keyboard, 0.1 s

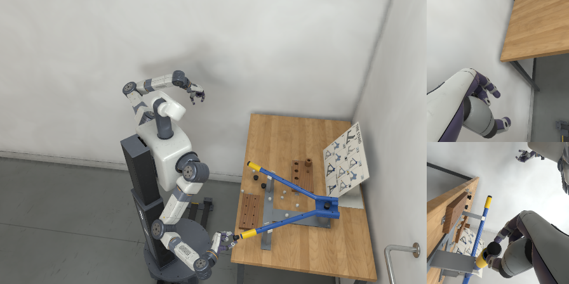R 52 1484 880, 90 26 36, -31 -22 93, 13, tips 16 27 124, 16 65 125, 6 45 63, -10 43 56, -22 42 51. L -132 1342 1745, 0 100 0, -89 0 -45, 24, tips 15 -19 124, 15 -74 125, 6 -43 74, -10 -40 66, -21 -39 60. Base. Camera 2425, -2 70 72, 100 3 0

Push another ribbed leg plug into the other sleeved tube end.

R> d4 w1 x13 thumb 0 2 -1 index 0 -2 -1
